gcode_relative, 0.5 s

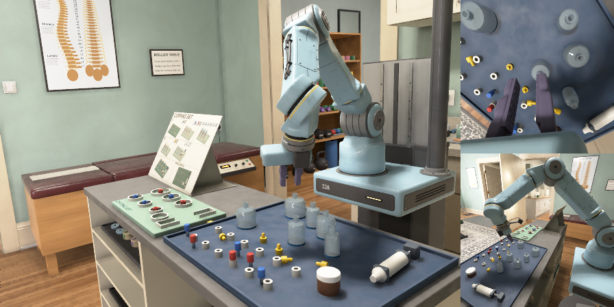R 537 172 154, -18 -31 -93, -87 50 0, 22. Base. Camera 1108 762 373, -55 -81 -18, -82 57 -6

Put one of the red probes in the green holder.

G91 G1 X96.3 Y44.6 Z-49.6 A-7.7 B4.3 C26.1 S21.9
